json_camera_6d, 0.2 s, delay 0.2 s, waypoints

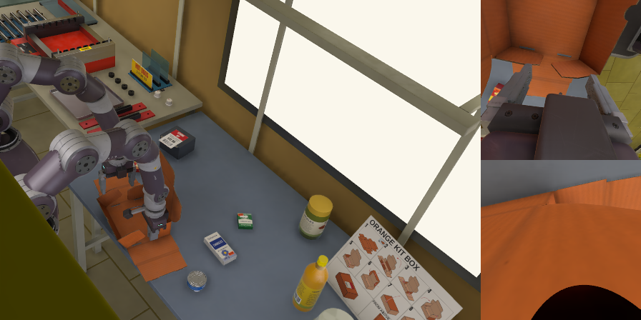R -302 258 1665, -16 73 66, 51 64 -58, 6. L -436 91 1713, -18 74 65, -83 24 -50, 94. Base. Camera 1358, 17 -74 -65
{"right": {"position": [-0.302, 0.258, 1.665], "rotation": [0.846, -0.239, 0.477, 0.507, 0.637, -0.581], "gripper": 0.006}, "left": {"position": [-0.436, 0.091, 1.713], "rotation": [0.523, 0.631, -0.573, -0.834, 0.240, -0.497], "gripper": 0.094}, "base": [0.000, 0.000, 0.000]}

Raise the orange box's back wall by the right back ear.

{"right": {"position": [-0.303, 0.260, 1.666], "rotation": [0.847, -0.239, 0.475, 0.505, 0.638, -0.581], "gripper": 0.005}, "left": {"position": [-0.437, 0.091, 1.714], "rotation": [0.524, 0.630, -0.573, -0.833, 0.240, -0.498], "gripper": 0.094}, "base": [0.000, -0.001, 0.001]}
